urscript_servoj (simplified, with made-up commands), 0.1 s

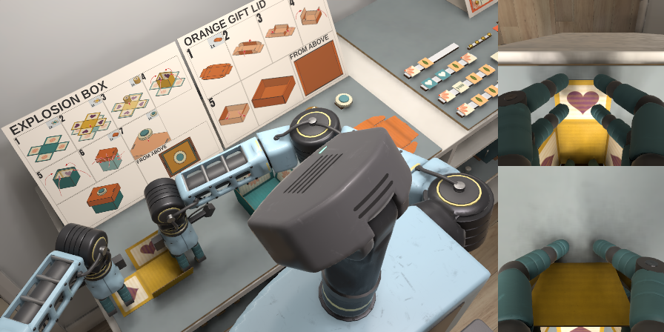R joints 79 -3 -98 72 -98 79 76, 438 89 865, 0 0 -100, -100 -1 0, 23, tips 19 -19 131, 19 20 131, -19 19 131, -19 -21 131. L joints 83 61 -99 111 -100 78 52, 436 257 885, 1 3 -100, 100 0 1, 24, tips 19 20 131, 19 -20 131, -19 -21 131, -19 19 131. Torso joints 711. Base. Camera -110 202 1870, 53 -29 -80, -57 -82 -8
right: servoj([1.3868, -0.0473, -1.7145, 1.2547, -1.7099, 1.3851, 1.3229])
right: rq_move(203)
right: set_thumb([0.019, -0.019, 0.131])
right: set_index([0.019, 0.020, 0.131])
right: set_middle([-0.019, 0.019, 0.131])
right: set_ring([-0.019, -0.021, 0.131])
left: servoj([1.4546, 1.0695, -1.7277, 1.9413, -1.7466, 1.3647, 0.8994])
left: rq_move(200)
left: set_thumb([0.019, 0.020, 0.131])
left: set_index([0.019, -0.020, 0.131])
left: set_middle([-0.019, -0.021, 0.131])
left: set_ring([-0.019, 0.019, 0.131])
set_torso([0.711])
set_base([0.000, 0.000, 0.0000])

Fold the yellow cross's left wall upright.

right: servoj([1.3781, -0.0554, -1.7210, 1.2378, -1.7097, 1.3826, 1.3148])
right: set_middle([-0.019, 0.020, 0.131])
right: set_ring([-0.019, -0.019, 0.132])
left: servoj([1.4568, 1.0767, -1.7289, 1.9343, -1.7513, 1.3768, 0.8894])
left: set_middle([-0.019, -0.019, 0.131])
set_base([0.000, 0.000, 0.0003])
